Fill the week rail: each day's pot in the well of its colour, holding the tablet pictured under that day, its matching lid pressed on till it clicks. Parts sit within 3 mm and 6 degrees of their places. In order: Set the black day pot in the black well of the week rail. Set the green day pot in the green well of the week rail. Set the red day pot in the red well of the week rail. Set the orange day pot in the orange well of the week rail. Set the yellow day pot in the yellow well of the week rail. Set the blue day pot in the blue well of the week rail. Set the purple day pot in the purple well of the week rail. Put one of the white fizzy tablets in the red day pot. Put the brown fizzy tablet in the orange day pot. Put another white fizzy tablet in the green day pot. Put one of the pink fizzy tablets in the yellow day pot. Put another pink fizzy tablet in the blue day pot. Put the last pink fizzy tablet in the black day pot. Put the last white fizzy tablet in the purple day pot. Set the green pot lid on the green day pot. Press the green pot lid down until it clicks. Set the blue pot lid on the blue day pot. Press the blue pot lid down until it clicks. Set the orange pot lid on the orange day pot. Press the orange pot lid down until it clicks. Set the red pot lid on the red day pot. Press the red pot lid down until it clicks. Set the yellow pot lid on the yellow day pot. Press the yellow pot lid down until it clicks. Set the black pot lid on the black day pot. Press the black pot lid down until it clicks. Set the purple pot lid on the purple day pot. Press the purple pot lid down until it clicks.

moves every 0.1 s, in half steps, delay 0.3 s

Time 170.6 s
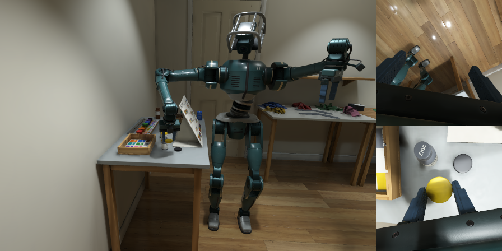C517 R465612533492593537598499522043e458526578 L647541473500600500424500435110e689502534

R420500577501506502500
R436502592500508500500
R446502600498510501500
R455502604500510500500
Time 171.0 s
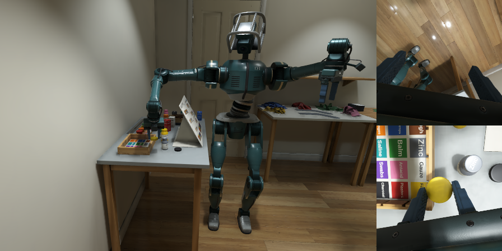C517 R446611543493593537598500520043e455526589 L647541473500600500424500435110e689502534

R461502606500510500500
R464502609500508500500e509498591
R464502609501508502500e515504590
R464504609500508500500
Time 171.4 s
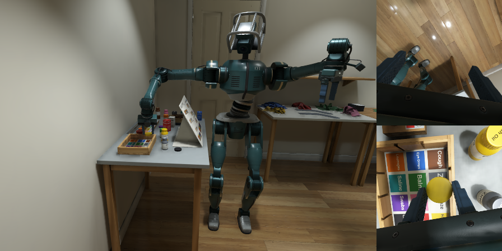C517 R436612565495593537599500513043e454525609 L647541473500600500424500435110e689502534

R465504606500508500500
R462502610503508501500
R464502609503508501500e525496565
R464502609500508500500
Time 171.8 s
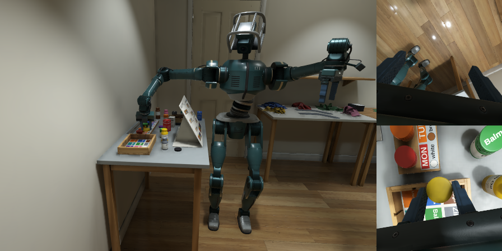C517 R428612588497593537600500508043e457525627 L647541473500600500424500435110e689502534

R464502609500510500500
R463502607500510500500e526498545
R466506603500508500500
R473516582501506502500
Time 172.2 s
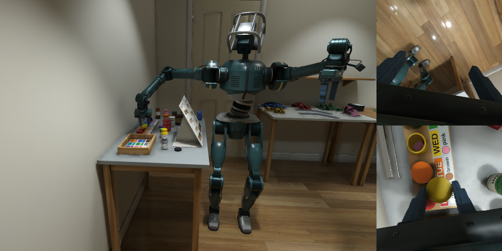C517 R421613610500593538600500501043e463523639 L647541473500600500424500435110e689502534

R481524556501504502500
R489522528
R495516509
hold
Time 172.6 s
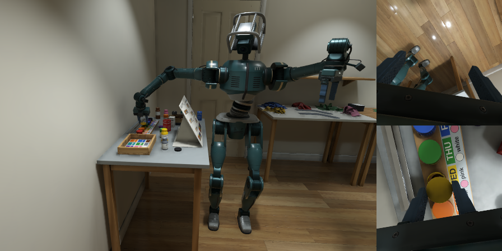C517 R415616628501593538600500496043e466524644 L647541473500600500424500435110e689503534

hold
hold
hold
R502504499
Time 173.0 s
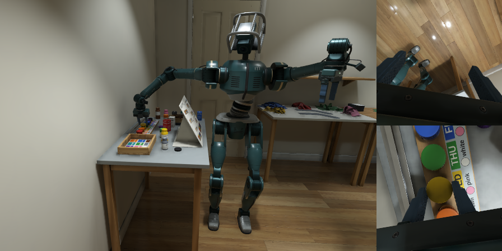C517 R415618629501593538600500496043e465525644 L647541473500600500424500435110e689503534

R502508499
R502512499
R500512500
R500510500
R500508500500500500510e500512500
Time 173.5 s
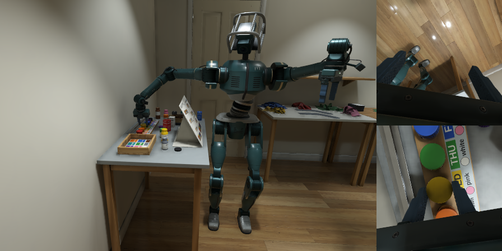C517 R415619629501593538600500496043e465525643 L647541473500600500424500435110e689503534

R500504500500500500507e501510502
Re500502500
hold
R501498502
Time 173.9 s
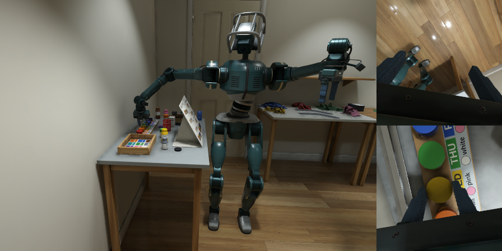C517 R415621629501593538600500496050e465527643 L647541473500600500424500435110e689502534

R501488511
R500478518497500499500
R499482512485500501500
R500494500472500502500
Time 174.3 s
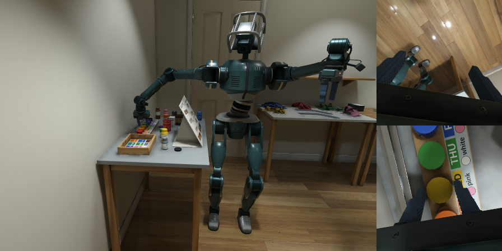C517 R415620630501593538600500496050e465526644 L647541473500600500424500435110e689502534

R500502491465500502500
R499502489465500502476e533522540
R498500492465500502500e537528540
R498500492467500501500
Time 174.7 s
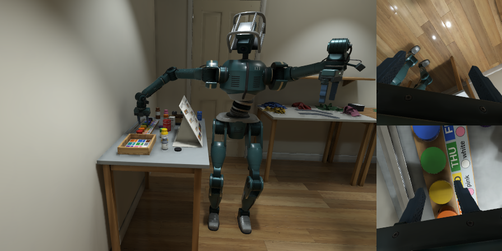C517 R415618631501598522600500496050e470526651 L647541473500600500424500435110e689502534

R500500496479500502500
hold
hold
hold
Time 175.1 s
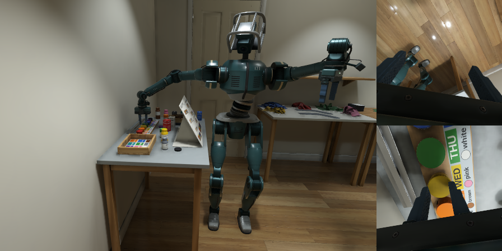C517 R415618629500600500600500496026e477531657 L647541473500600500424500435110e689502534

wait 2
R502510499
R502520499499500498500
R499524498
R500524500
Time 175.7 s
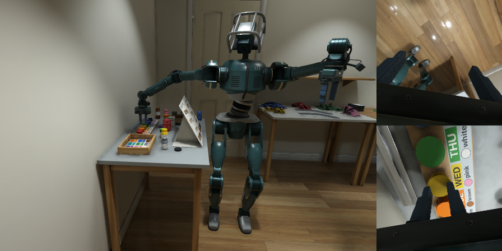C517 R415619629499600500600501496026e477531658 L647541473500600500424500435110e689502534

R500524500
R500530500
hold
hold
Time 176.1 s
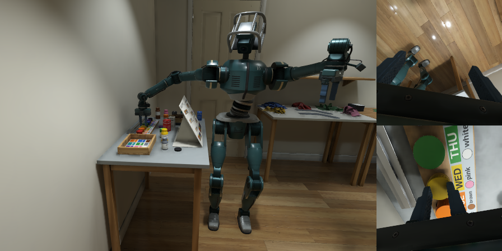C517 R415621629500600500600500496026e476533656 L648541473500600500424500435110e689502534

hold
R502496495
R505468484502500499531
R515456453504502500500e496472500
R527462422509504500500e484478486
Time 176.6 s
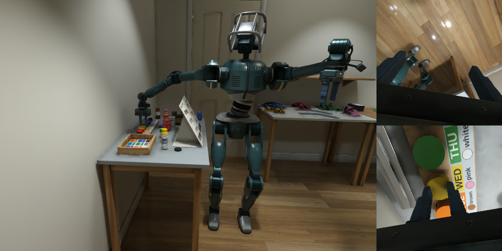C517 R415621629500600500600500496026e476532656 L648541473500600500424500435110e689502534

R532480402511504499500
R533492399512506497500
R533496399512506497500
R534498397512506497500e459498440
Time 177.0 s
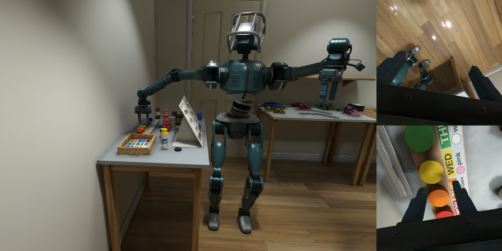C517 R419614617500600504600500494054e473527654 L648541473500600500424500435110e689503534

R535498398511504499500e458504432
R533498395511504499500e458500423
R533498399512506497500e461500417
R533496399512506497500e467504409
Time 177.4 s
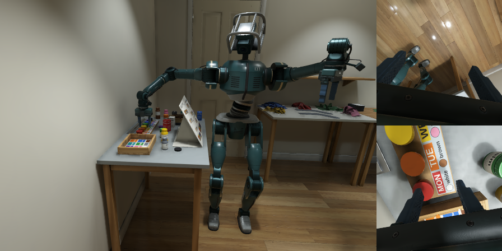C517 R426613596502599513600499490057e464525641 L647541473500600500424500435110e689502534

R532498397511506499500e469502401
R532498397511504499500
R535498398511504499500
R535496398513506498500
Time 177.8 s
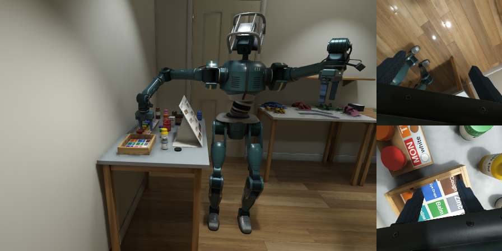C517 R432613574504598521599499487057e456526622 L647541473500600500424500435110e689502534

R539498403513506498500
R545498405514506497500
R555498408513506498500
R566500416508504498500
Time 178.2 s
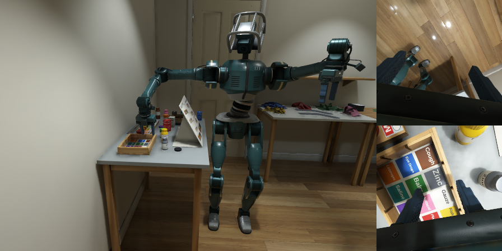C517 R439612553506595529598500483057e454525598 L647541473500600500424500435110e689502534

R582504435504502498500
R594506456e514496455
R602510486
R603514510
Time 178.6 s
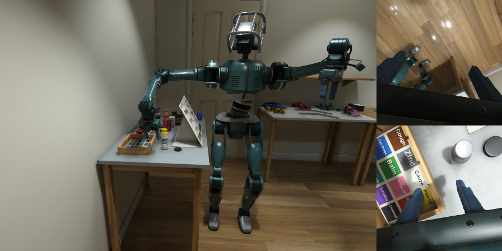C517 R452612535508593536598500479057e457526579 L647541473500600500424500435110e689502534

R595524538
R581530556
R560532564
R541528560
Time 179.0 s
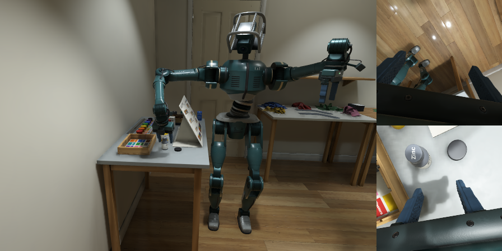C517 R473615533508593537598500479057e458526577 L647541473500600500424500435110e689502534

R518518538
hold
R501500502
hold
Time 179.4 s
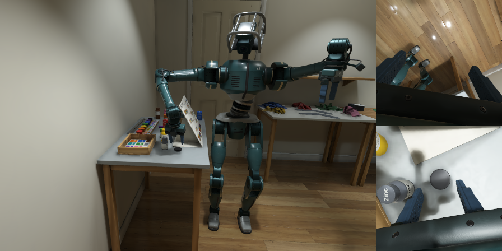C517 R484621545508593536598500479057e456527583 L647541473500600500424500435110e689502534

R500502500
R499518503
R498534505
R498540505
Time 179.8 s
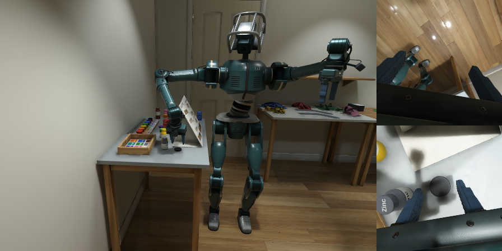C517 R485621546508593536598500479057e456527583 L647541473500600500424500435110e689502534

R498538501
R500530500
R500520500500500500482
R500510500
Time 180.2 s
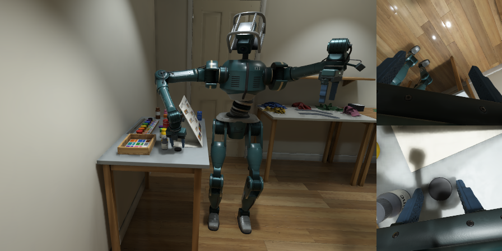C517 R484629547508593537598500479057e457530580 L647541473500600500424500435110e689502534

R500506500
hold
hold
hold
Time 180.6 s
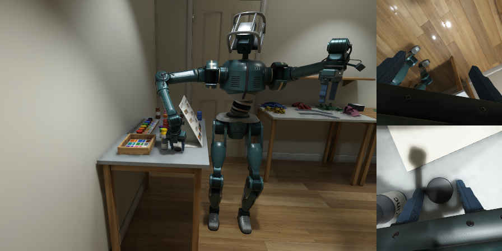C517 R484632547508593537598500479057e458531578 L647541473500600500424500435110e689502534

hold
hold
hold
R498464496500500500495e495484509
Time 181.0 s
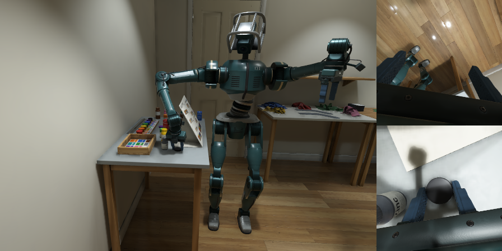C517 R484632547508593537598500479043e458531578 L647541473500600500424500435110e689502534

R496430487e492474520
R484422459e497476504
R467436432e506484479
R440454427e509490469
R415468441
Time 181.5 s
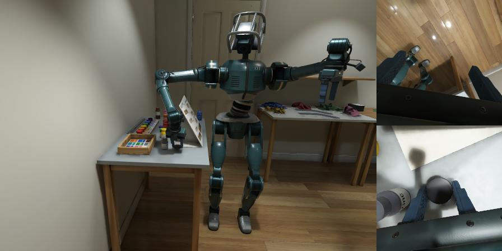C517 R483623545508593536598500479043e457527581 L647541473500600500424500435110e689502534

R396480469
R387488493
R393492528
R406494557
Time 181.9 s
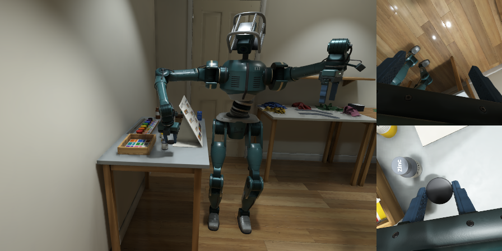C517 R470614531509593537598499479043e458525576 L647541473500600500424500435110e689502534

R426498585499498503500
R445500601499496503500
R460500609500494500500
R469500613
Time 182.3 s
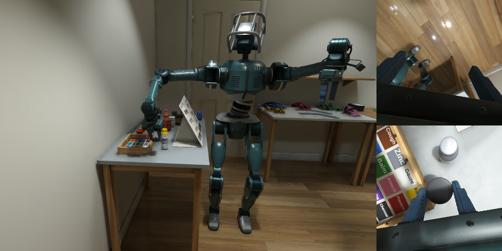C517 R449612539509593537598499479043e455525586 L647541473500600500424500435110e689502534

R475502613500496500500
R479502615501496502500
R479502615501496502500e518502605
R479502615502496499500e523504602
